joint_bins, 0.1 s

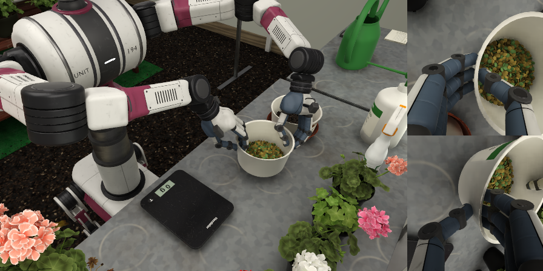R joints 106 7 71 99 72 50 -121, 526 136 1011, 39 38 -84, 60 58 54, 0, tips 0 -11 144, 23 11 146, 0 7 146, -23 10 147. L joints 107 48 64 82 -57 -54 66, 637 248 1009, 21 -45 -87, -72 -67 17, 0, tips 0 11 145, 23 -4 146, 0 -5 146, -23 -6 145. Torso joints 246. Camera 852 -392 1617, -48 55 -68, 76 65 -1

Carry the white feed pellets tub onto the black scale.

130 129 129 130 130 129 128 0 128 128 128 128 128 128 128 128 128 128 128 128 131 128 128 130 128 127 130 0 128 128 128 128 128 128 128 128 128 128 128 128 128
